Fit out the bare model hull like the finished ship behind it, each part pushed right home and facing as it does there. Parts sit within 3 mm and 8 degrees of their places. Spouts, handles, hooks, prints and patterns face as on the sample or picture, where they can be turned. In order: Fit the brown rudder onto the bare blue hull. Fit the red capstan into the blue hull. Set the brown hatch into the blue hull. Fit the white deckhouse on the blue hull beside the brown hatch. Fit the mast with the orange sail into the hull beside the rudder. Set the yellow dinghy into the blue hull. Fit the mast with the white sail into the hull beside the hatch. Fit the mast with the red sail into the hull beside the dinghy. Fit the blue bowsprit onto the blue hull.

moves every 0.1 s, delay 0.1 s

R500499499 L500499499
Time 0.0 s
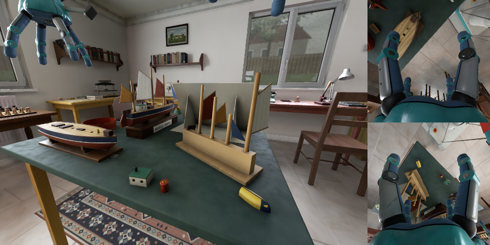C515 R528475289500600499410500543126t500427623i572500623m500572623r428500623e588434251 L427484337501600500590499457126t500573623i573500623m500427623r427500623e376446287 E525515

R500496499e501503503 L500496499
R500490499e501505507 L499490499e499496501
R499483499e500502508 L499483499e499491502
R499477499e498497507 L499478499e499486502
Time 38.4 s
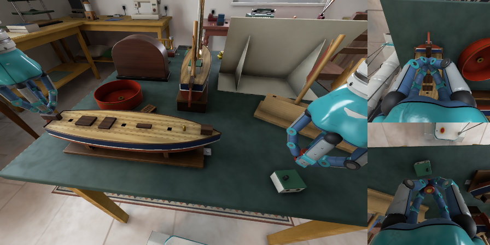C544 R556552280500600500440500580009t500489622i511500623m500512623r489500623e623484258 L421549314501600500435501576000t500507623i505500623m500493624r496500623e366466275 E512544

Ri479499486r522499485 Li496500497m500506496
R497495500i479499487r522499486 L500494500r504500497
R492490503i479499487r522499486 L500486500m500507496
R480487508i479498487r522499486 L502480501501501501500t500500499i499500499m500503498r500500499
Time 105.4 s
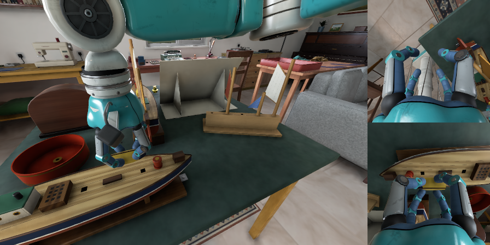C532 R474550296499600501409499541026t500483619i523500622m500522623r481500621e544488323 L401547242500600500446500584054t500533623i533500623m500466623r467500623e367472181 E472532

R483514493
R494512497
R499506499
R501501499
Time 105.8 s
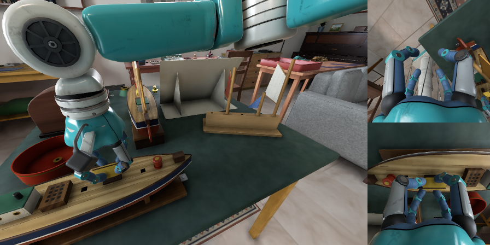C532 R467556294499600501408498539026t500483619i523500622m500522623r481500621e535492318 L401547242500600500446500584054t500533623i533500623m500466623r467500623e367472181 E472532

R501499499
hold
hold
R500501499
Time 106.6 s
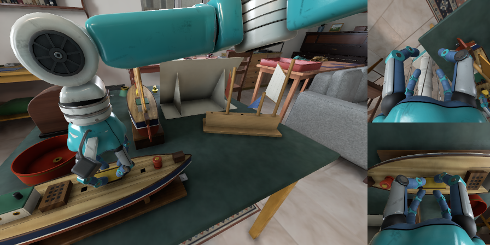C532 R467558294498600501407498538026t500483619i523500622m500522623r481500621e535493318 L401547242500600500446500584054t500533623i533500623m500466623r467500623e367472181 E472532

R501504499
R501504499
R500505499
R500505500t500516491i468500478m500467477r528500480
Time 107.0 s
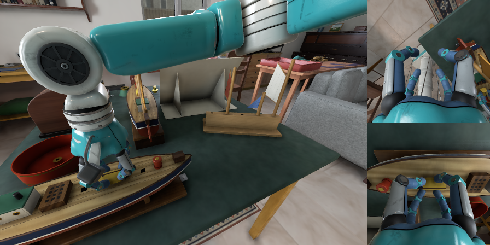C532 R467560294498600501407497537026t500483619i523500622m500522623r481500621e536494318 L401547242500600500446500584054t500533623i533500623m500466623r467500623e367472181 E472532

R501505500
R501506499t500519488i463500473m500463472r533500476
R501508499t500522485i460500468m500460467r536500471
R501511499i460500467m500460466r536500470
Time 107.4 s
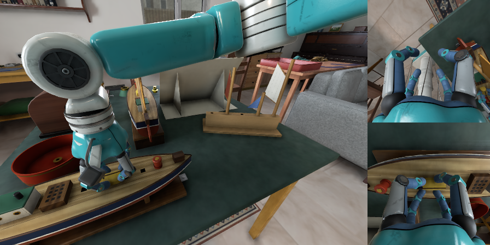C532 R467561294498600502407497537026t500483619i523500622m500522623r481500621e535495318 L401547242500600500446500584054t500533623i533500623m500466623r467500623e367472182 E472532

R501513499
R501515500
R501516500
R500499500
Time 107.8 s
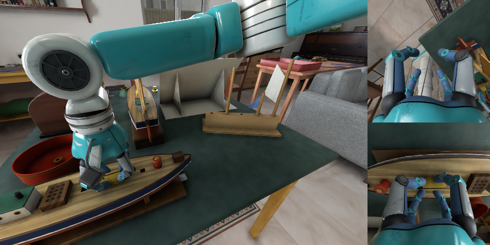C532 R467561294497600502407497537026t500483619i523500622m500522622r481500621e535495318 L401547242500600500446500584054t500533623i533500623m500466623r467500623e366472182 E472532

hold
hold
hold
hold
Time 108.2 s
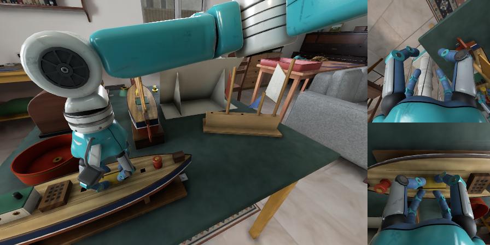C532 R467561294498600501407497537026t500483619i523500622m500522623r481500621e535495318 L401547242500600500446500584054t500533623i533500623m500466623r467500623e367472181 E472532

hold
R501500499
Ri460500468m500460467r535500471
Rt500515492i468500479m500468478r528500481
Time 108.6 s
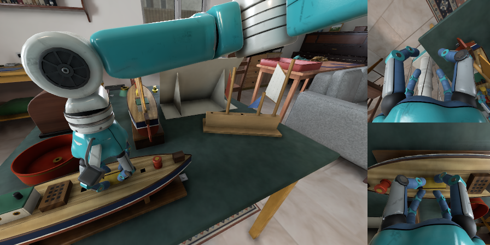C532 R467561294498600502407497537026t500483619i523500622m500522623r481500621e535495318 L401547242500600500446500584054t500533623i533500623m500466623r467500623e367471181 E472532

Rt500501500i487500494m500488494r508500496
Rt500489504i504500500m500505500r492500502
Rt500487505i507500501m500508501r489500503
R501500500t500487504i508500501m500509501r487500503
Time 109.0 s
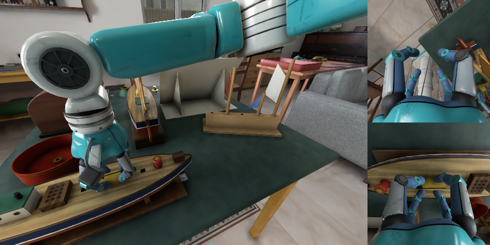C532 R467561294498600502407497537033t500478621i524500622m500524622r479500621e535495318 L401547242500600500446500584054t500533623i533500623m500466623r467500623e367472181 E472532

Rt500495501i506500501m500507501r492500501
Rt500499500i502500500m500502500r498500500
Rt500501499m500499500
Rt500501500i499500500
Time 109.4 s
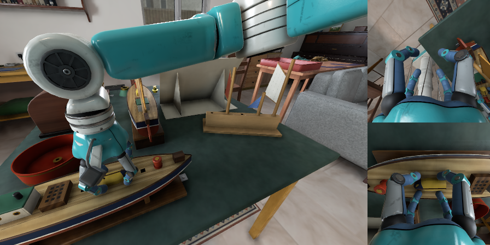C532 R467561294498600501407497537048t500470624i530500623m500531623r470500623e536495318 L401547242500600500446500584054t500533623i533500623m500466623r467500623e367472181 E472532

Rt500501500r501500500
hold
hold
R501491499
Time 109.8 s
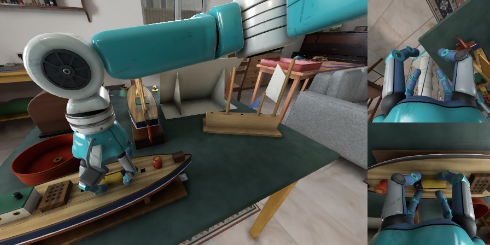C532 R467561294498600501407497537045t500471623i529500623m500529623r471500623e536495318 L401547242500600500446500584054t500533623i533500623m500466623r467500623e367472181 E472532

R502482500t500505500i496500500m500496500r504500500
R504476502i490500500m500495500r505500500
R510473505499501499500t500506500i495500500m500495500r505500500
R523475512499503500500t500506500i495500500m500495500r505500500
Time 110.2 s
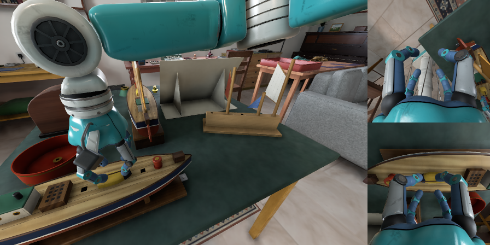C532 R468555294498600501407497537039t500474623i526500623m500527623r473500623e537492319 L401547242500600500446500584054t500533623i533500623m500466623r467500623e367472181 E472532

R535480520500504500500t500505500i496500500m500495500r505500500
R540483524500504500500t500503499i495500499m500495499r505500499
R541483524499505499500t500512494i483500492m500483492r517500492
R541483524499505499500t500504498i495500498m500495498r506500498e546485510
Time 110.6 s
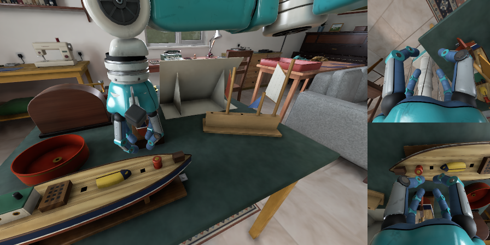C532 R484545303498600500410498543026t500481623i519500623m500520623r480500623e551486325 L401547242500600500446500584054t500533623i533500623m500466623r467500623e367472181 E472532

R541482524499505500500t500508497i490500495m500489495r511500495
R540482525499504500500t500494503i508500504m500507504r493500504
R541483525499504499500
R541482524500505499500
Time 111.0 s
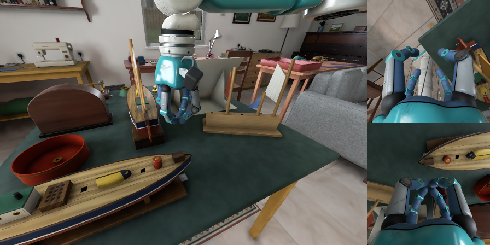C532 R502538315498600499413499549015t500485621i513500620m500514621r486500621e571480328 L401547242500600500446500584054t500533623i533500623m500466623r467500623e367472181 E472532

R541482524500505499500
R541482524499505500500
R540483524499505500500
R540483525499504499500
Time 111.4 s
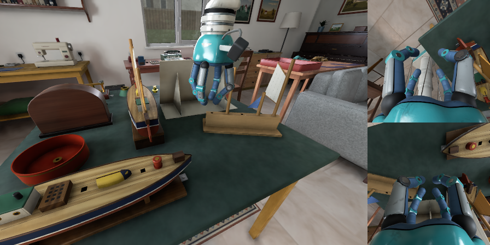C532 R520530326498600498417500556025t500481623i519500623m500519623r481500623e591473325 L401547242500600500446500584054t500533623i533500623m500466623r467500623e367472181 E472532

R541482525499504499500
R541482524500505500500e532482483
R541482524500505500500e527481483
R541482524499505499500
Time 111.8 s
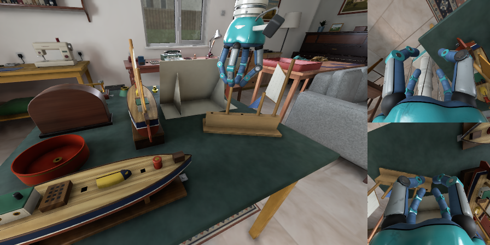C532 R538523337498600497421500562025t500481623i519500623m500519623r481500623e607466319 L401547242500600500446500584054t500533623i533500623m500466623r467500623e367472181 E472532

R540483524499504499500
R540483525500504499500
R540482525500505500500
R541482524499505500500
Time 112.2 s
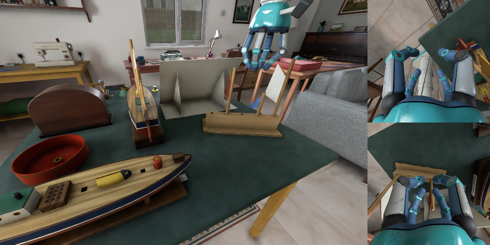C532 R556516348499600496426502567025t500481623i519500623m500519623r481500623e616460311 L401547242500600500446500584054t500533623i533500623m500466623r467500623e367472181 E472532

R541482524499505499500
R540482524500505499500
R540482524500504499500
R541483524500504499500
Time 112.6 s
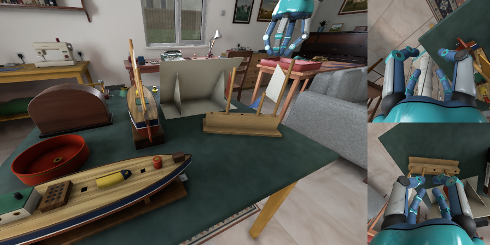C532 R574508359499600495431503572025t500481623i519500623m500519623r481500623e621457306 L401547242500600500446500584054t500533623i533500623m500466623r467500623e367472181 E472532

R540484524500505499500
R535490521500505500500
R529498517500503500500
R518506509500502499500
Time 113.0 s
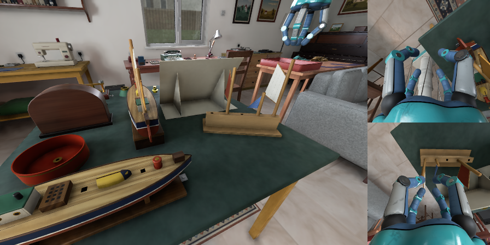C532 R591503369499600495436503577025t500481623i519500623m500519623r481500623e621456306 L401547242500600500446500584054t500533623i533500623m500466623r467500623e367472181 E472532

R507509503500501499500
R502506500
hold
R500499499
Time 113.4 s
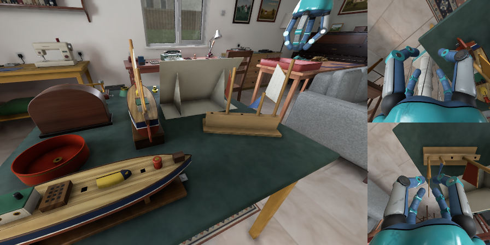C532 R594507370500600494437504578025t500481623i519500623m500519623r481500623e621457306 L401547242500600500446500584054t500533623i533500623m500466623r467500623e367472181 E472532

hold
R500500499
R500507499
R500515499499500500500
R500520498e500501500
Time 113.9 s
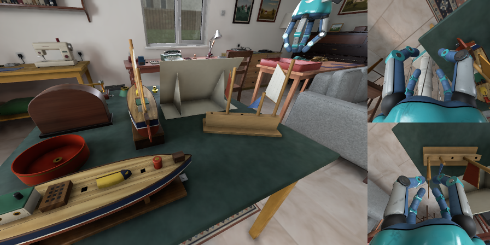C532 R594509370500600494437504578025t500481623i519500623m500519623r481500623e622458306 L401547242500600500446500584054t500533623i533500623m500466623r467500623e367472181 E472532

R500522498e501501499
R499518498e501504500
R500514498e501507501
R501507499e501504500
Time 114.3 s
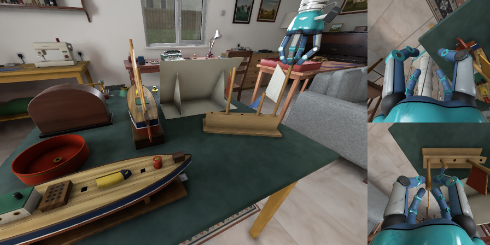C532 R593518370500600493437505578025t500481623i519500623m500519623r481500623e622459306 L401547242500600500446500584054t500533623i533500623m500466623r467500623e367472181 E472532

R500502500
hold
R500498499
Rt500504500i496500500m500496500r504500500
Rm500495500r505500500
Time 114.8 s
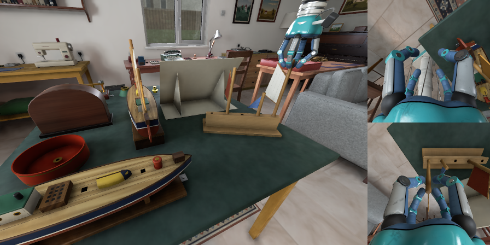C532 R593520370500600493437505578025t500481623i519500623m500519623r481500623e622460307 L401547242500600500446500584054t500533623i533500623m500466623r467500623e367472181 E472532

Rt500504500i495500500m500495500r505500500
Rt500504500i495500500m500495500r505500500
Rt500504500i495500500m500495500r505500500
Rt500504500i495500500m500495500r506500500
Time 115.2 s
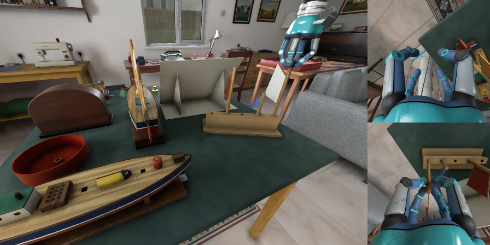C532 R593520370500600493437505578015t500486623i514500623m500514623r486500623e622460306 L401547242500600500446500584054t500533623i533500623m500466623r467500623e367472181 E472532

Rt500504500i495500500m500494500r506500500
Rt500505500i494500500m500496500r502500500
Rt500512493i482500488m500482488r518500488
Rt500523483i467500472m500467471r534500471
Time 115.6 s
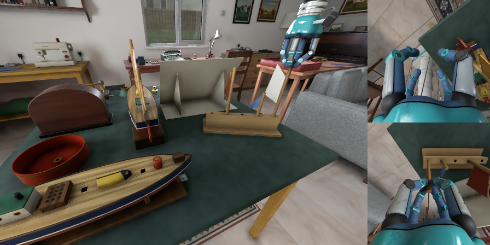C532 R593519370500600494437505578008t500490624i511500625m500511625r489500624e622460307 L401547242500600500446500584054t500533623i533500623m500466623r467500623e367472181 E472532

Rt500530472i460500455m500459454r541500454
Rt500529474i461500458m500461457r540500457
Rt500528475m500461458
Ri462500459r539500458
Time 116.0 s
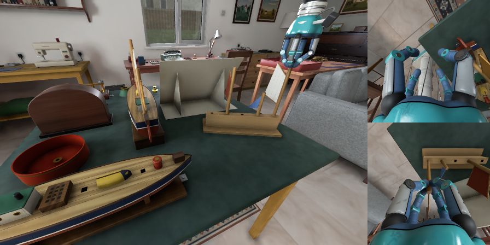C532 R593520370500600493437505578004t500491622i509500622m500509622r491500623e622460306 L401547242500600500446500584054t500533623i533500623m500466623r467500623e367472181 E472532

hold
R500498499
R500491500
R501484500
R501479500
R500475500500499500500
